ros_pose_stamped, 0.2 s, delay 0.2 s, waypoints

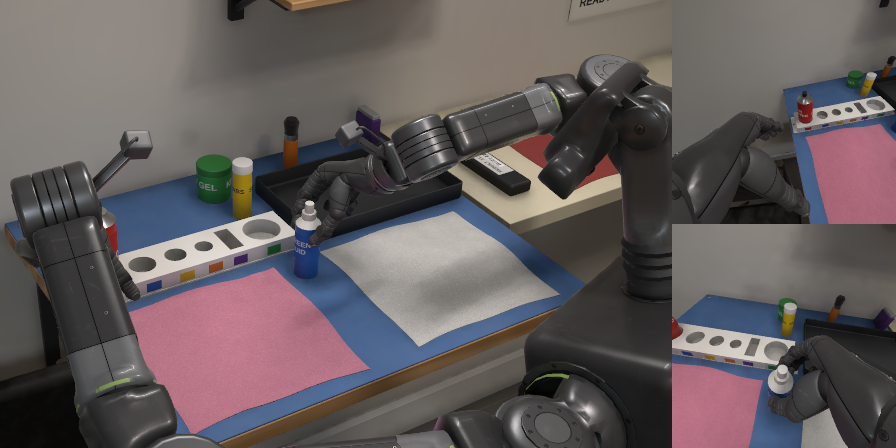R 603 -70 75, 22 45 -87, 89 -45 0, 32, tips 15 21 125, 24 67 126, 6 69 126, -10 40 66, -22 39 59. L 602 295 191, -6 -45 -89, -99 12 0, 96, tips 15 12 123, 21 -106 124, 4 -106 125, -13 -107 122, -28 -104 102. Base. Camera -199 911 880, 52 -67 -53, -77 -64 5
right_pose: {position: {x: 0.6025, y: -0.0698, z: 0.0753}, orientation: {x: -0.824, y: -0.504, z: -0.219, w: 0.136}}
right_gripper: {position: 0.0317}
right_thumb: {thumb_x: 0.0151, thumb_y: 0.0213, thumb_z: 0.1246}
right_index: {index_x: 0.0242, index_y: 0.0671, index_z: 0.1258}
right_middle: {middle_x: 0.0063, middle_y: 0.0690, middle_z: 0.1255}
right_ring: {ring_x: -0.0098, ring_y: 0.0402, ring_z: 0.0663}
right_little: {little_x: -0.0215, little_y: 0.0388, little_z: 0.0593}
left_pose: {position: {x: 0.6016, y: 0.2949, z: 0.1910}, orientation: {x: 0.646, y: -0.727, z: 0.152, w: 0.175}}
left_gripper: {position: 0.0960}
left_thumb: {thumb_x: 0.0151, thumb_y: 0.0120, thumb_z: 0.1231}
left_index: {index_x: 0.0211, index_y: -0.1057, index_z: 0.1242}
left_middle: {middle_x: 0.0040, middle_y: -0.1062, middle_z: 0.1253}
left_ring: {ring_x: -0.0125, ring_y: -0.1069, ring_z: 0.1215}
left_little: {little_x: -0.0281, little_y: -0.1044, little_z: 0.1022}
base: {forward: 0.0000, left: 0.0000, turn_left: 0.000}

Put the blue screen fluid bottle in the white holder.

right_pose: {position: {x: 0.6045, y: -0.0686, z: 0.0878}, orientation: {x: -0.823, y: -0.504, z: -0.223, w: 0.136}}
right_gripper: {position: 0.0144}
right_thumb: {thumb_x: 0.0162, thumb_y: 0.0420, thumb_z: 0.1204}
right_index: {index_x: 0.0229, index_y: 0.0579, index_z: 0.1235}
right_middle: {middle_x: 0.0063, middle_y: 0.0587, middle_z: 0.1223}
right_ring: {ring_x: -0.0098, ring_y: 0.0402, ring_z: 0.0611}
right_little: {little_x: -0.0206, little_y: 0.0401, little_z: 0.0558}
left_pose: {position: {x: 0.6014, y: 0.2943, z: 0.1913}, orientation: {x: 0.646, y: -0.727, z: 0.152, w: 0.175}}
base: {forward: 0.0005, left: -0.0005, turn_left: 0.000}
